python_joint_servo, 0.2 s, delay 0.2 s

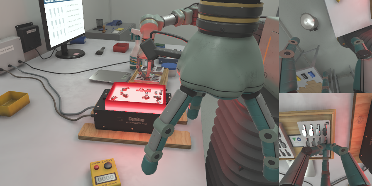R joints 102 60 -107 99 -116 99 139, 486 -378 118, 1 -1 -100, 66 75 0, 1, tips 0 -7 147, 6 5 147, -9 5 147. L joints 135 65 -110 105 -117 135 -100, 398 389 327, 0 0 -100, 0 -100 0, 142, tips 0 82 147, 71 -41 147, -71 -41 147. Torso joints 311. Base. Camera 477 626 517, 4 -89 -45, -100 -5 2
right.servo_j([1.783, 1.055, -1.873, 1.733, -2.033, 1.723, 2.426])
right.gripper.move(0.001)
right.move_thumb(0.000, -0.007, 0.147)
right.move_index(0.006, 0.005, 0.147)
right.move_middle(-0.009, 0.005, 0.147)
left.servo_j([2.364, 1.136, -1.921, 1.827, -2.036, 2.349, -1.753])
left.gripper.move(0.142)
left.move_thumb(0.000, 0.082, 0.147)
left.move_index(0.071, -0.041, 0.147)
left.move_middle(-0.071, -0.041, 0.147)
torso.move(0.311)
base.move(0.000, 0.000, 0.000)

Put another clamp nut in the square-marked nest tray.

right.servo_j([1.766, 1.057, -1.869, 1.739, -2.038, 1.704, 2.440])
right.gripper.move(0.000)
right.move_thumb(0.000, 0.005, 0.140)
right.move_index(-0.007, -0.004, 0.138)
right.move_middle(0.006, -0.003, 0.138)
